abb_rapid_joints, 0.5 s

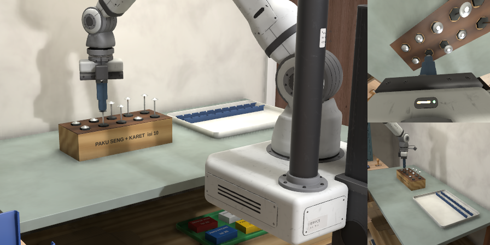R joints -21 36 95 -1 49 48, 590 203 130, 1 -1 -100, -44 -90 0, 0. Torso joints 574. Base. Camera -813 948 506, 78 -56 -26, -58 -81 0
MoveAbsJ [-21.1,36.0,95.0,-0.5,48.9,47.8], vmax, fine, tool0;
g_MoveTo 0.0;
Set_torso [574.3];
Set_base [0.0,0.0,0.0];

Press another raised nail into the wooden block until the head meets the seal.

MoveAbsJ [-21.1,38.6,95.2,-0.6,46.9,47.9], vmax, fine, tool0;
g_MoveTo 0.3;
Set_torso [572.9];
Set_base [0.2,0.0,0.0];
